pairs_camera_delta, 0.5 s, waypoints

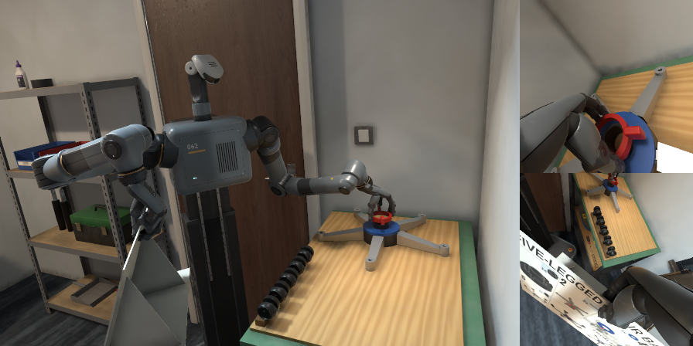R -292 145 904, -40 90 17, 90 35 26, 0, tips 17 40 123, 24 53 124, 6 53 124, -14 43 56. L 472 163 1451, 10 96 27, -94 18 -29, 74, tips 16 -1 124, 28 -91 125, 6 -92 124, -13 -42 57. Base. Camera 1545, -10 -96 -28

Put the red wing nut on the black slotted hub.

R: position x=+0 y=-1 z=+0 rotation rx=+0.0 ry=+0.0 rz=+0.2 thumb thumb_x=+7 thumb_y=+39 thumb_z=-23 index index_x=-2 index_y=-27 index_z=-16 middle middle_x=+0 middle_y=-15 middle_z=-9 ring ring_x=+0 ring_y=+0 ring_z=+0 | L: position x=+5 y=+15 z=+7 rotation rx=-1.6 ry=-0.3 rz=+1.7 grip=-15 thumb thumb_x=+2 thumb_y=-26 thumb_z=-1 index index_x=-1 index_y=+12 index_z=+0 middle middle_x=+0 middle_y=+14 middle_z=-2 ring ring_x=+0 ring_y=+1 ring_z=+0 | base forward=+0 left=+0 turn_left=+0.0
